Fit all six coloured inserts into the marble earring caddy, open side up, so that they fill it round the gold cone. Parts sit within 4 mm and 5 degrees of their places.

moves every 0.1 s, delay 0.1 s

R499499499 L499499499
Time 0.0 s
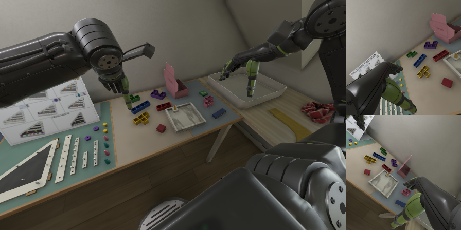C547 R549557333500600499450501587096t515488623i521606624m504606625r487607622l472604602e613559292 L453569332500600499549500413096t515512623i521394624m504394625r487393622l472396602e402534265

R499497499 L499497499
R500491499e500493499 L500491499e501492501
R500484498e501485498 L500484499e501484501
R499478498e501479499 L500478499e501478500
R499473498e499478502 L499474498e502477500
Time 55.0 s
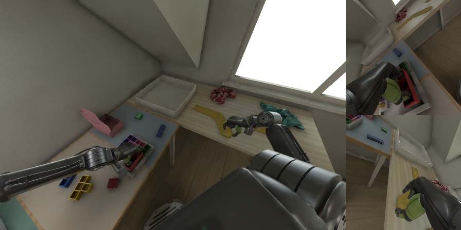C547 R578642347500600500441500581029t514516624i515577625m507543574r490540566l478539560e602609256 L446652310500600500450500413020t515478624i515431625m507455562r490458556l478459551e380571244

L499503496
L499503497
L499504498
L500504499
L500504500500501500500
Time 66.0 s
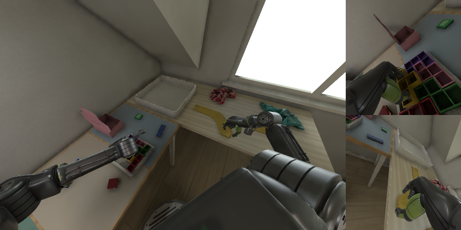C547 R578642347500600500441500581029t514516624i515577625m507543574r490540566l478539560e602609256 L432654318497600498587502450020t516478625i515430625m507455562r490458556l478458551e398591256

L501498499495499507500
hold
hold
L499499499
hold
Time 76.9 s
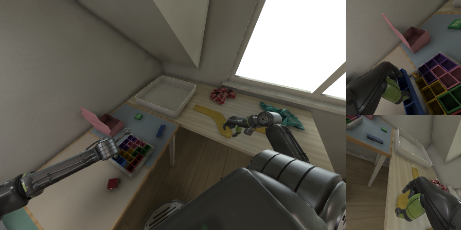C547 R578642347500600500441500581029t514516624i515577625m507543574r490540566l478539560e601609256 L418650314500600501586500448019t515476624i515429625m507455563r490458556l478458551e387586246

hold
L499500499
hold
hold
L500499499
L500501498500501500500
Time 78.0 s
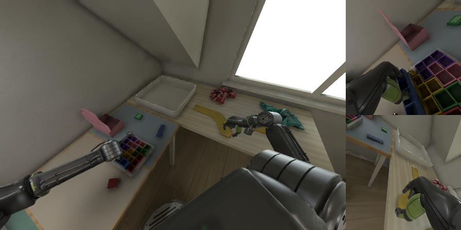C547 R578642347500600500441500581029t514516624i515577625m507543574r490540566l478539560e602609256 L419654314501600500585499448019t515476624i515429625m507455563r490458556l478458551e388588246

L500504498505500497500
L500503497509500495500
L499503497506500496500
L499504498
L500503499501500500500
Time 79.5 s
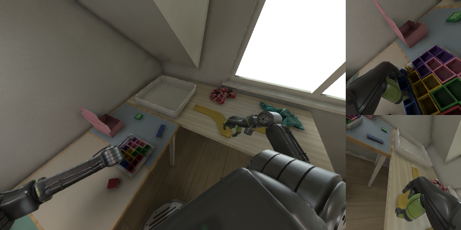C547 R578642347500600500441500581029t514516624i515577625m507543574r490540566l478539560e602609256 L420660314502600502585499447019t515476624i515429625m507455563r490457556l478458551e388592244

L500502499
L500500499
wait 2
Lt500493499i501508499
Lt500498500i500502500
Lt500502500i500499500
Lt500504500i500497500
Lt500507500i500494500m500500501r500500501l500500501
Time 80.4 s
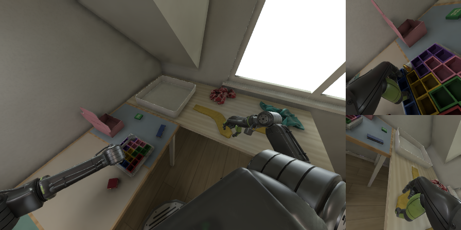C547 R578642347500600500441500581029t514516624i515577625m507543574r490540566l478539560e602609256 L420661314501600500585499448021t515478624i515427625m507455563r489457556l478458551e390592246

Lt500506500i500494500m500501505r500501502l501502503
Li500497500m500501506r500502506l501503504
Lm500500506r500501504l500501504
Lm500500506l500500503
Lm500500505r500500502l500500503
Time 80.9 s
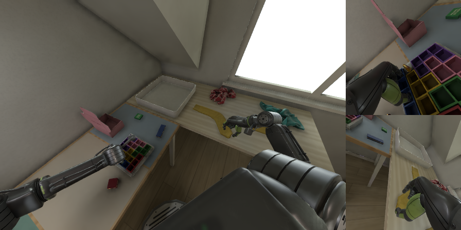C547 R578642347500600500441500581029t514516624i515577625m507543574r490540566l478539560e602609256 L420661314501600500585499447030t514484624i515422625m507456570r490459561l478460556e390592246

L500497499
L500491499r500500502e498493503
L499483498m500500501r500500502l501500501
L497473493r500500502l501500501
L493467484
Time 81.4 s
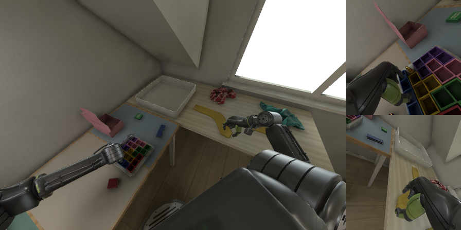C547 R578642347500600500441500581029t514516624i515577625m507543574r490540566l478539560e602609256 L420655313501600500585499447030t514484624i515422625m507456574r490459565l478461559e387589245

L487464469499500501500r500501501
L483468457r500501501e474481470
L482476453e475482464
L484485456
L489493471
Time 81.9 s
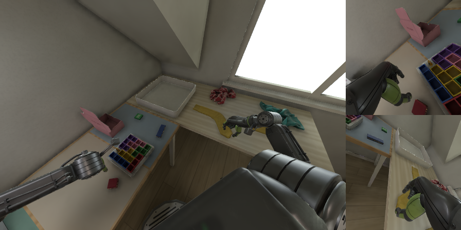C547 R578642347500600500441500581029t514516624i515577625m507543574r490540566l478539560e602610256 L412641294500600500585500447030t514484624i515422625m507456574r490460566l479461559e377581233

L494498485
L498500494
hold
hold
hold
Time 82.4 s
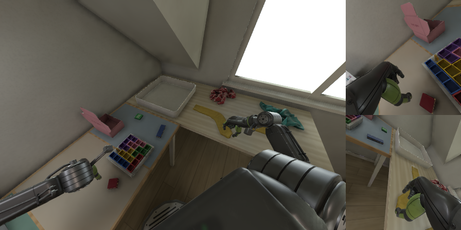C547 R578642347500600500441500581029t514516624i515577625m507543574r490540566l478539560e602609256 L410640288500600499585500447030t514484624i515422625m507456574r490460566l479461559e374580225

hold
hold
hold
hold
hold
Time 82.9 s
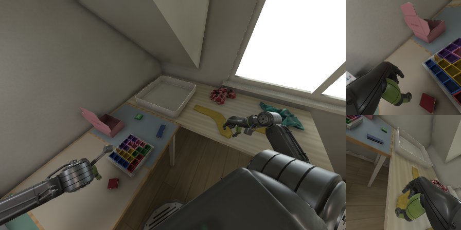C547 R578642347500600500441500581029t514516624i515577625m507543574r490540566l478539560e602609256 L410640288500600499585499447030t514484624i515422625m507456574r490460566l479461559e374580225

hold
hold
hold
hold
hold
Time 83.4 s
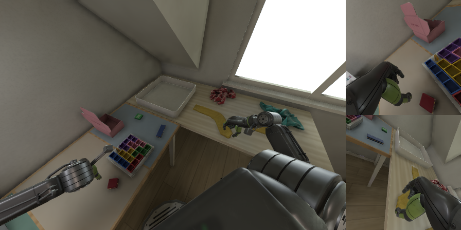C547 R578642347500600500441500581029t514516624i515577625m507543574r490540566l478539560e602609256 L410640288500600499585499447030t514484624i515422625m507456574r490460566l479461559e374580225

done
